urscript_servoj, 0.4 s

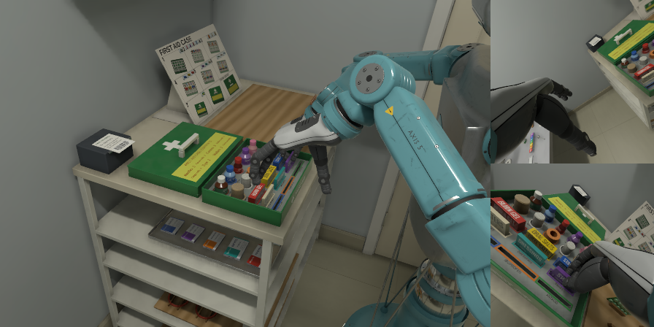R joints 76 39 -85 115 38 -83 85, 494 -130 60, -5 5 -100, 99 -10 -6, 3, tips 14 38 125, 20 56 124, 4 56 123. L joints 88 75 -51 127 77 -92 48, 441 321 293, 0 0 -100, -100 0 0, 96, tips 15 12 123, 21 -106 124, 4 -106 125. Torso joints 294. Base. Camera 396 864 680, 19 -81 -55, -97 -26 4
servoj([1.3271, 0.6748, -1.4763, 2.0128, 0.6624, -1.4567, 1.4792]) # right
rq_move(246) # right
set_thumb([0.014, 0.038, 0.125]) # right
set_index([0.020, 0.056, 0.124]) # right
set_middle([0.004, 0.056, 0.123]) # right
servoj([1.5400, 1.3008, -0.8904, 2.2185, 1.3463, -1.5981, 0.8438]) # left
rq_move(0) # left
set_thumb([0.015, 0.012, 0.123]) # left
set_index([0.021, -0.106, 0.124]) # left
set_middle([0.004, -0.106, 0.125]) # left
set_torso([0.294])
set_base([0.000, 0.000, 0.0000])

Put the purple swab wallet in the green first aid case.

servoj([1.3312, 0.6750, -1.4726, 2.0157, 0.6684, -1.4615, 1.4775]) # right
rq_move(229) # right
set_thumb([0.015, 0.035, 0.125]) # right
set_index([0.021, 0.059, 0.124]) # right
set_middle([0.004, 0.058, 0.123]) # right
set_base([0.000, 0.000, -0.0003])
